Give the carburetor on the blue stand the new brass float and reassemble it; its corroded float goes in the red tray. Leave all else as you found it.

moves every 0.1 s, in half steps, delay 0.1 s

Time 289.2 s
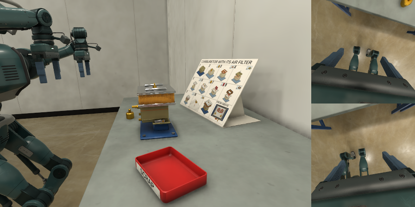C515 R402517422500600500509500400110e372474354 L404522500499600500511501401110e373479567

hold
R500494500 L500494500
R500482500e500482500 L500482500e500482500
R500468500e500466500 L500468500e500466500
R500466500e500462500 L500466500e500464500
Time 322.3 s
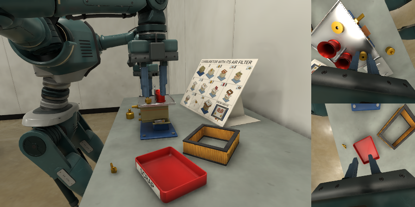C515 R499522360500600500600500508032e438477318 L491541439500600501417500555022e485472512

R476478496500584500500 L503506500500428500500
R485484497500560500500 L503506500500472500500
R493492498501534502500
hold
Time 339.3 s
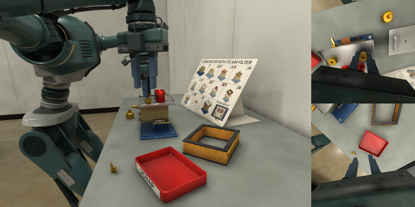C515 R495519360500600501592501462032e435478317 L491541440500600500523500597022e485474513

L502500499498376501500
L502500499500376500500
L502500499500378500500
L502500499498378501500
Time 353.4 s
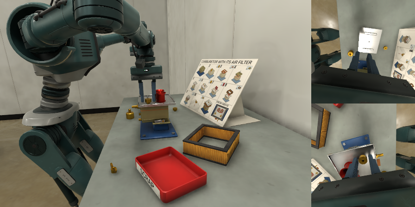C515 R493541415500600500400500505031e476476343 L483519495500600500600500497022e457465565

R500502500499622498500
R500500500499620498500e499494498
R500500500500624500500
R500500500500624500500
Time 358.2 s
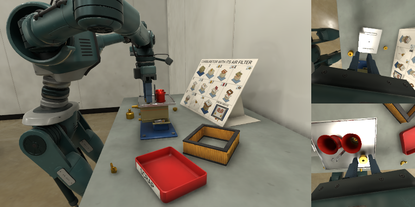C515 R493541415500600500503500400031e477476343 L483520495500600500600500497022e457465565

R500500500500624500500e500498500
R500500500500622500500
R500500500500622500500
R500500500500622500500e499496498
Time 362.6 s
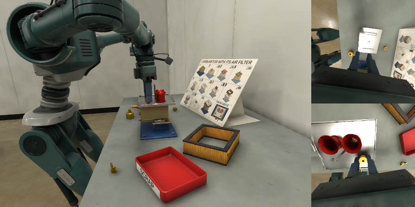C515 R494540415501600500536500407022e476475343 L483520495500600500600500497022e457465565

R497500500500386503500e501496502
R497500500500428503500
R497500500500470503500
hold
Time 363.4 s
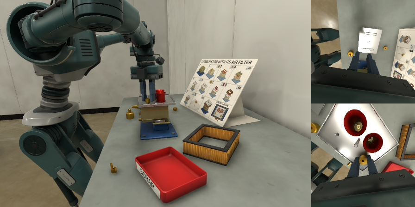C515 R493540415500600500585500447026e476475343 L483519495500600500600500497022e457465565

R502500499500624500500
R502500499500622500500
R500500500500622500500e500498500
R500500500500622500500
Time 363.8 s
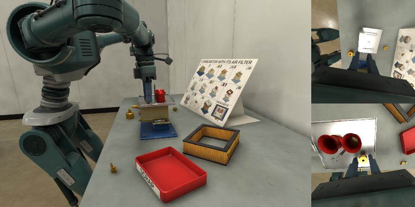C515 R493540415501600500514500401031e476476343 L483519495500600500600500497022e457465565

R500500500500622500500
R500500500500622500500e500498500
R500500500500622500500
R500500500500622500500
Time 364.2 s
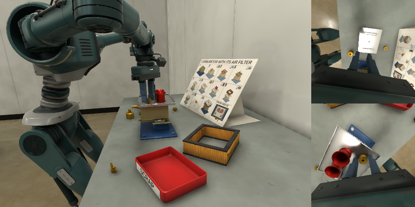C515 R493540415501600500424500435031e476475343 L483519495500600500600500497022e457465565

R500500500498622501500e501498502
R500500500498622501500
R500500500500622500500
R500498500500620500500
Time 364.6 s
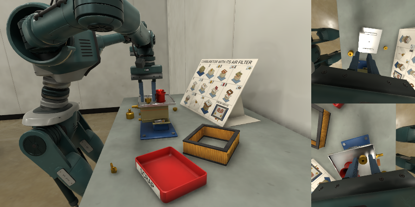C515 R493540415500600499400500506031e477475343 L483520495500600500600500497022e457465565

R500500500500622500500e499494498
R500500500497624500500
R500500500497622500500
R500500500500622500500
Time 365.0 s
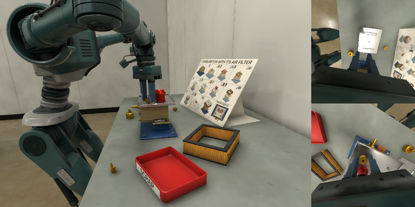C515 R493540415500600500441500581031e477475343 L483519495500600500600500497022e457465565

R500500500500622500500
R500500500500624500500e499498498
R500500500497622500500
R500500500497622500500
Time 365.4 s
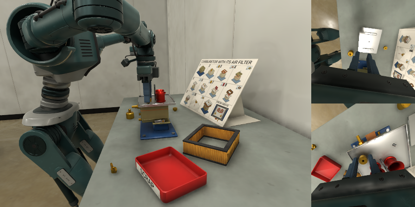C515 R493540415500600500525500597031e476476343 L483519495500600500600500497022e457465565

R498500501500620500500
R500500500500622500500e499496498
R500500500500606500486
R500500500500526500500
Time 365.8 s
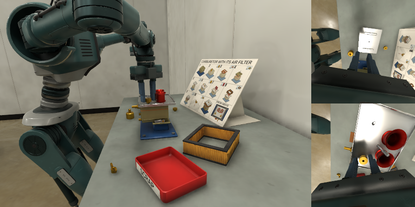C515 R493540415500600500594500533031e476475343 L483519495500600500600500497022e457465565

R500500500500434500500
R500500500500388500500
R500500500500378500500e501498502
R500500500500378500492
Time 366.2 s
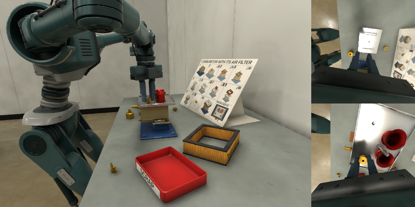C515 R493540415500600500578500562023e476476343 L483519495500600500600500497022e457465565

R500500500500378500500
R500500500501378502500e500496500
R500500500501378502500
R500500500501378502500
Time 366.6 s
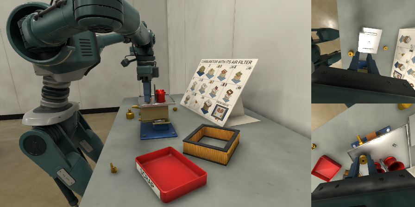C515 R493540415500600500502500600022e477475343 L483519495500600500600500497022e457465565

R500500500501378502500
R498500501501378502500e500496500
R498500501503380500500
R500500503501378502500
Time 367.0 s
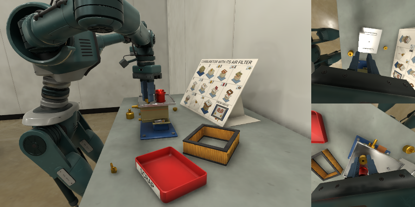C515 R493540415500600499424501565022e477475343 L483519495500600500600500497022e457465565

R500500503501376502500
R498500501501376502500e500500500
R498500501501378502500
R498500501501378502500
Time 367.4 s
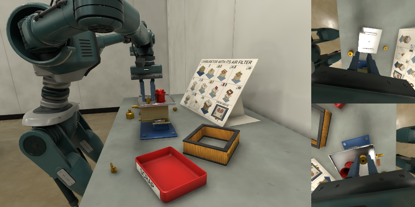C515 R493540415501600499404501473022e477475343 L483519495500600500600500497022e457465565

R498500501501376502500e499498498
R498500501501376502500
R498500501501378502500
R498500501500376503500
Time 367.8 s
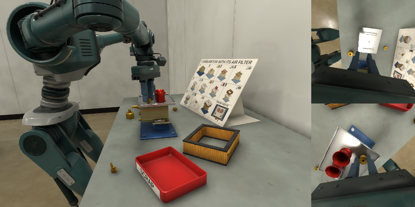C515 R493540415501600500450500413022e476475343 L483519495500600500600500497022e457465565

R498500501500378503500e501498502
R498500501500380503500
R498500501501378502500
R497500500501376502500e500498503
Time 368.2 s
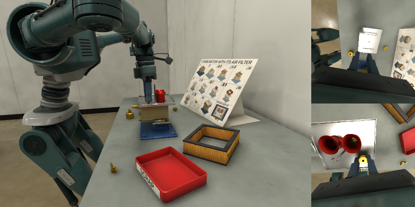C515 R493540415501600500535500406022e476475343 L483519495500600500600500497022e457465565

R497500500501386502500
R497500500501426502500
hold
hold
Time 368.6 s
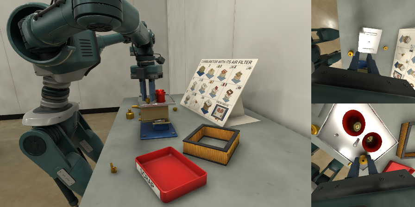C515 R493540415501600500589500455022e476475343 L483519495500600500600500497022e457465565

hold
R497500500498546501510
R497500500498594501509
R500500500500616500500e500498500
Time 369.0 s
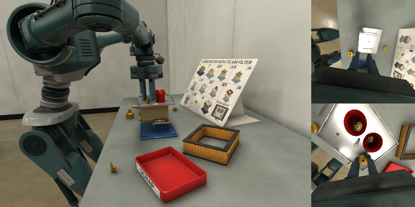C515 R493540415501600500585500448026e476475343 L483519495500600500600500497022e457465565

R502500499500616500500
R502500499500616500500
R500500500500618500500
R500500500500616500500e500498500
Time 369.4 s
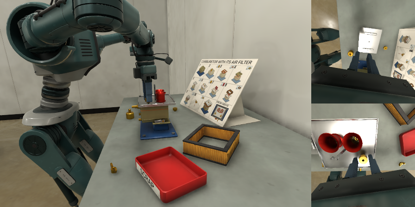C515 R493540415500600500518500402031e476475343 L483519495500600500600500497022e457465565

R500500500500616500500
R501500502500616500500
R500500500500616500500e501498504
R500500500500618500500
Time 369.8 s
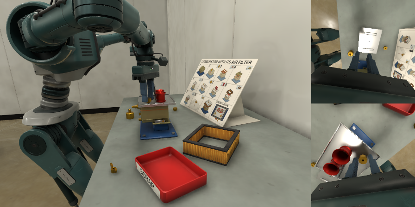C515 R493540415500600500440500420031e476476343 L483519495500600500600500497022e457465565

R500500500500616500500
R500500500500616500500
R500500500498614501500e501496502
R500500500498616501500
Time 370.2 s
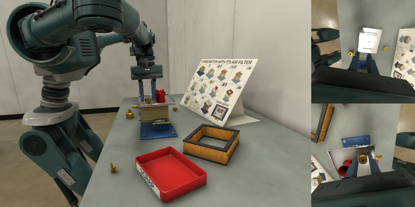C515 R493540415500600500400500492031e476476343 L483519495500600500600500497022e457465565

R500500500499616498500
R500500500499616498500
R500500500500614500500e499494498
R500500500500616500500
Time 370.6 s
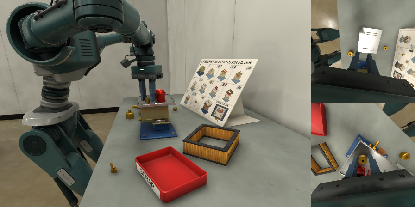C515 R493540415500600500427500569031e477476343 L483519495500600500600500497022e457465565

R500500500498616501500
R500500500498616501500
R500500500500616500500
R500500500499618498500e500496500
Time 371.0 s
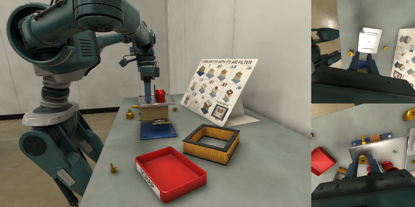C515 R493540415499600500513500599031e476476343 L483519495500600500600500497022e457465565

R500500500499600498486
R500500500500522500500
R498500501501438502500
R500500500500394500500
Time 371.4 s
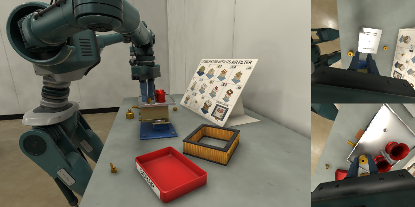C515 R493540415500600500557500582024e476475343 L483519495500600500600500497022e457465565

R500500500500384500500e501498502
R500500500500382500492
R500500500500384500500
R500500500501384502500e500498500
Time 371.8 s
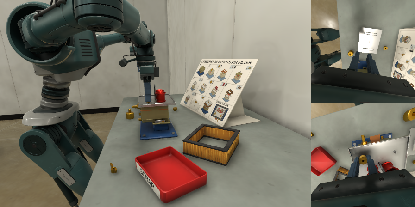C515 R493540415500600500481500598023e477475343 L483519495500600500600500497022e457465565

R501500502501384502500
R501500502503384500500
R500500503503384500500e499498498
R500500503501384502500
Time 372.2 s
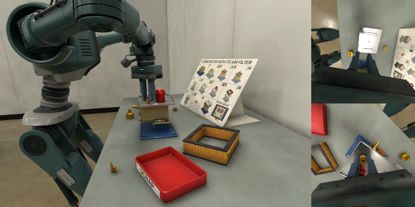C515 R493540415500600499409500542022e477475343 L483519495500600500600500497022e457465565

R500500503501384502500
R500500503503384500500
R500500503501384502500e500496500
R498500501501384502500
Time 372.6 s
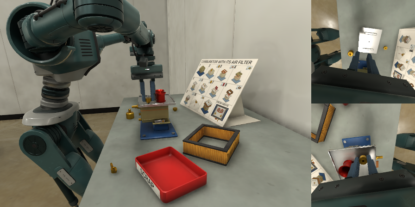C515 R493540415501600499404500471022e477476343 L483519495500600500600500497022e457465565

R497500503501384502500
R497500503501384502500
R497500503501382502500e500500500
R497500503501382502500
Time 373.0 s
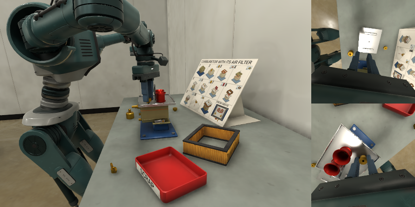C515 R494540415501600500457500410022e476475343 L483519495500600500600500497022e457465565

R497500503501384502500
R498500501501384502500
R497500500501386502500e500496503
R497500500501384502500
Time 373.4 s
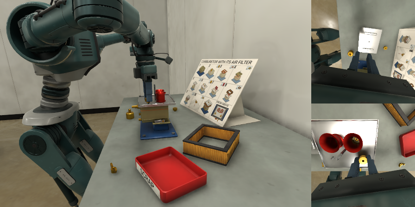C515 R493540415501600500539500408022e476476343 L483519495500600500600500497022e457465565

R497500500500390500500
R497498500500430500500
R497494500498474501500
hold
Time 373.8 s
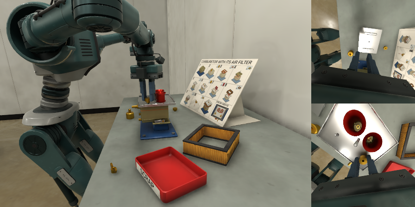C515 R493540415501600501590500456022e476475343 L483519495500600500600500497022e457465565

hold
hold
R499478498 L505500478
R499460496500504500500 L512500451500498500500
